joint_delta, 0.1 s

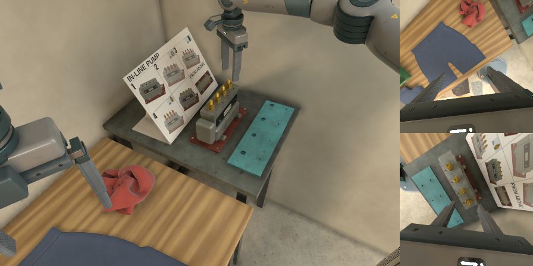R joints 102 9 -113 41 -67 86 124, 808 -148 222, 0 -1 -100, 99 -11 0, 69. L joints -2 122 17 118 125 -87 33, 411 438 393, 0 0 -100, 0 -100 0, 128. Torso joints 743. Base. Camera 150 325 752, 62 -31 -72, -50 -87 -5

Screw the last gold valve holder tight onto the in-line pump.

R563564506678508495602540 L500501500500500500500500 B500500500
